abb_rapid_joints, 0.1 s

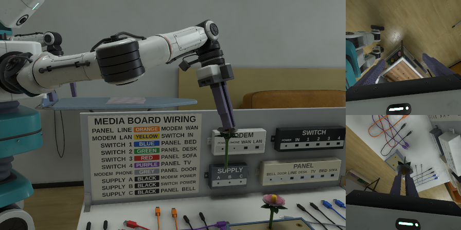R joints 138 80 -126 85 -104 101 -96, 410 -633 336, 4 -34 -94, 100 9 1, 13. L joints 112 59 -95 121 109 -88 -10, 381 205 314, 5 -14 -99, 95 30 0, 128. Torso joints 400. Base. Camera -272 -1004 538, 74 63 -23, 65 -76 2
T_ROB_R: MoveAbsJ [138.3,79.5,-125.7,84.8,-103.5,100.7,-96.0], vmax, fine, tool0;
T_ROB_R: g_MoveTo 12.6;
T_ROB_L: MoveAbsJ [112.3,59.2,-94.7,121.0,108.7,-87.9,-10.0], vmax, fine, tool0;
T_ROB_L: g_MoveTo 128.0;
Set_torso [400.4];
Set_base [0.0,0.0,0.0];

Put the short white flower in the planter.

T_ROB_R: MoveAbsJ [134.3,85.0,-124.7,84.1,-107.4,96.6,-101.1], vmax, fine, tool0;
T_ROB_R: g_MoveTo 0.0;
T_ROB_L: MoveAbsJ [112.2,59.2,-94.8,121.1,108.6,-87.8,-10.0], vmax, fine, tool0;
